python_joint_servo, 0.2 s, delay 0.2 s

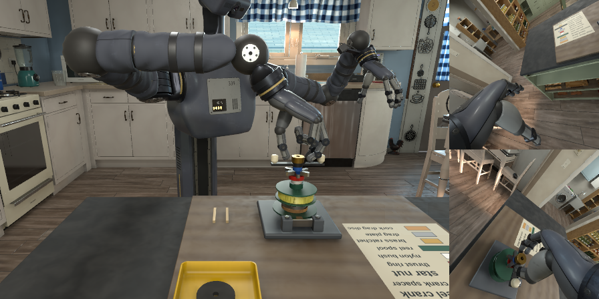R joints 109 41 -102 100 100 -51 5, 551 -80 159, 1 -1 -100, 59 81 0, 32, tips 14 23 124, 24 70 125, 6 70 125, -10 41 66, -21 39 59. L joints -11 74 52 127 83 -98 24, 377 425 212, 0 0 -100, -100 0 0, 96, tips 15 12 123, 21 -106 124, 4 -106 125, -13 -107 122, -28 -104 102. Torso joints 577. Base. Camera 989 -514 344, -83 49 -28, 51 86 0
right.servo_j([1.900, 0.708, -1.776, 1.751, 1.754, -0.899, 0.093])
right.gripper.move(0.032)
right.move_thumb(0.014, 0.023, 0.124)
right.move_index(0.024, 0.070, 0.125)
right.move_middle(0.006, 0.070, 0.125)
right.move_ring(-0.010, 0.041, 0.066)
right.move_little(-0.021, 0.039, 0.059)
left.servo_j([-0.195, 1.288, 0.899, 2.213, 1.443, -1.713, 0.416])
left.gripper.move(0.096)
left.move_thumb(0.015, 0.012, 0.123)
left.move_index(0.021, -0.106, 0.124)
left.move_middle(0.004, -0.106, 0.125)
left.move_ring(-0.013, -0.107, 0.122)
left.move_little(-0.028, -0.104, 0.102)
torso.move(0.577)
base.move(0.000, 0.000, 0.000)

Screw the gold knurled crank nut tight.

right.servo_j([1.595, 0.581, -1.370, 1.397, 2.040, -1.359, -0.869])
right.gripper.move(0.023)
right.move_thumb(0.015, 0.027, 0.124)
right.move_index(0.024, 0.065, 0.125)
right.move_middle(0.007, 0.065, 0.125)
right.move_little(-0.021, 0.039, 0.058)
left.servo_j([-0.194, 1.287, 0.901, 2.211, 1.444, -1.715, 0.415])
